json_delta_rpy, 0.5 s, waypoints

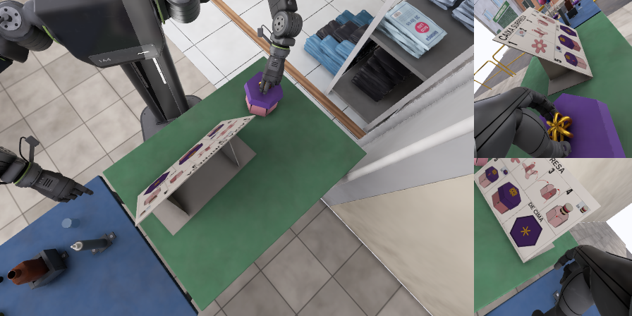R 476 -217 963, 0 0 -100, 64 77 0, 45, tips 13 0 101, 13 79 102, 5 37 62, -8 34 56, -18 33 50. L 260 432 929, -1 -1 -100, -84 55 0, 37, tips 13 -13 104, 20 -63 105, 6 -63 105, -9 -35 47, -18 -35 43. Base. Camera 706 186 1652, -27 10 -96, 26 96 2

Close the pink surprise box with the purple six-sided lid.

{"right": {"position": {"x": 0.1, "y": -0.5, "z": -0.2}, "grip": 0.55, "thumb": {"thumb_x": -0.2, "thumb_y": 0.4, "thumb_z": -0.6}, "middle": {"middle_x": 0.0, "middle_y": 0.0, "middle_z": 0.1}, "ring": {"ring_x": 0.0, "ring_y": 0.0, "ring_z": 0.1}, "little": {"little_x": 0.1, "little_y": 0.0, "little_z": 0.1}}, "left": {"position": {"x": 0.3, "y": -0.2, "z": -28.9}, "grip": 0.28, "thumb": {"thumb_x": 0.7, "thumb_y": -12.6, "thumb_z": -2.1}, "index": {"index_x": -0.7, "index_y": 6.5, "index_z": -1.1}, "middle": {"middle_x": -0.1, "middle_y": 6.3, "middle_z": -1.4}, "ring": {"ring_x": 0.8, "ring_y": 0.7, "ring_z": 0.5}, "little": {"little_x": 0.6, "little_y": 0.9, "little_z": 0.9}}, "base": {"forward": -0.3, "left": 0.2, "turn_left": 0.0}}
